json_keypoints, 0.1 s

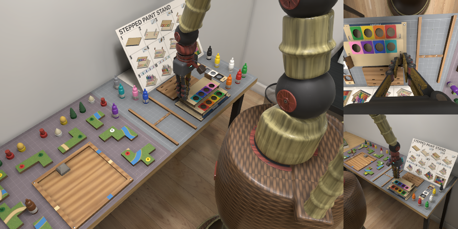R 367 -352 873, 0 0 -100, 51 86 0, 14. Base. Camera 229 581 1722, 14 -68 -72, -98 -20 0
{"arm": {"points": [367.5, -351.3, 992.9, 358.9, -366.3, 872.9, 376.1, -337.1, 872.8]}, "base": [0.0, 0.0, 0.000]}

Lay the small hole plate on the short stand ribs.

{"arm": {"points": [367.3, -351.5, 1016.0, 358.7, -366.6, 896.1, 376.0, -337.3, 896.0]}, "base": [0.1, 0.1, 0.000]}
